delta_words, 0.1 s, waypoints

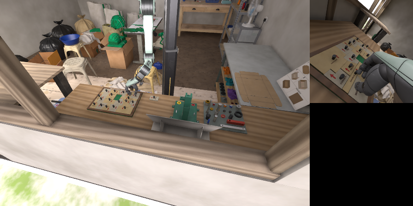R -215 809 946, 0 100 0, -99 0 15, 25, tips 20 34 149, 31 78 150, 8 78 150, -14 49 79. Base. Camera 886, -2 70 71, 100 2 0

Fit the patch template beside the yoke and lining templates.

R right 86 away 3 ccw 13t500500500i500500500m500500500r500500499 B500500499
